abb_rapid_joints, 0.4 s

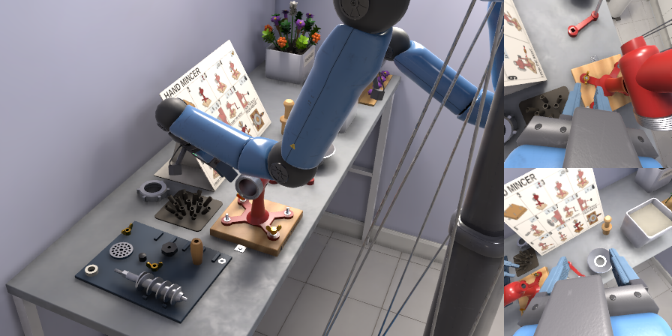R joints -18 -25 143 -13 -73 16, 413 -160 281, 73 0 -68, 0 -100 0, 78. L joints 8 13 83 31 -113 -98, 461 161 125, -23 -52 -82, -97 18 16, 27. Torso joints 845. Base. Camera -384 931 901, 58 -59 -55, -71 -71 1
T_ROB_R: MoveAbsJ [-17.9,-24.8,143.4,-13.4,-73.2,16.3], vmax, fine, tool0;
T_ROB_R: g_MoveTo 77.7;
T_ROB_L: MoveAbsJ [8.0,12.9,83.1,31.3,-112.5,-97.6], vmax, fine, tool0;
T_ROB_L: g_MoveTo 27.1;
Set_torso [844.5];
Set_base [0.0,0.0,0.0];

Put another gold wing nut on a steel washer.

T_ROB_L: MoveAbsJ [11.5,9.7,93.2,24.7,-112.1,-73.0], vmax, fine, tool0;
Set_base [0.0,0.1,0.0];
